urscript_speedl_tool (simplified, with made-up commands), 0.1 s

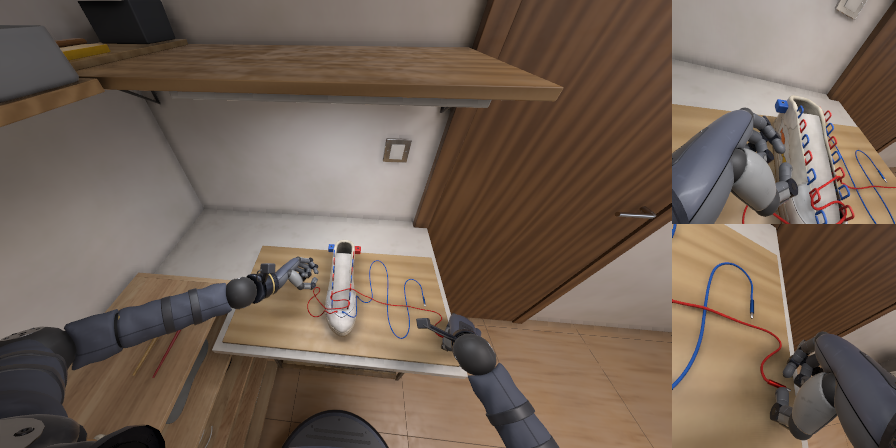R 319 691 232, 0 100 0, 55 0 84, 5, tips 17 32 107, 18 61 108, 6 44 74, -10 40 66, -22 39 59. L -52 583 365, 85 53 -2, -1 -3 -100, 5, tips 17 -33 106, 18 -61 108, 7 -44 74, -10 -40 66, -22 -39 59. Base. Camera 1560, 0 70 71, 100 0 0

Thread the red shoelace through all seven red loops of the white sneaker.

right: speedl(in_tool([0.000, 0.000, 0.000, 0.00, 0.00, 0.00]), a=5)
right: rq_move(242)
right: set_thumb([0.000, 0.000, 0.000])
right: set_index([0.000, 0.000, 0.000])
right: set_middle([0.000, 0.000, 0.000])
right: set_ring([0.000, 0.000, 0.000])
right: set_little([0.000, 0.000, 0.000])
left: speedl(in_tool([0.000, 0.000, 0.000, 0.00, 0.00, 0.00]), a=5)
left: rq_move(241)
left: set_thumb([0.000, 0.000, 0.000])
left: set_index([0.000, 0.000, 0.000])
left: set_middle([0.000, 0.000, 0.000])
left: set_ring([0.000, 0.000, 0.000])
left: set_little([0.000, 0.000, 0.000])
set_base([0.000, 0.000, 0.00])
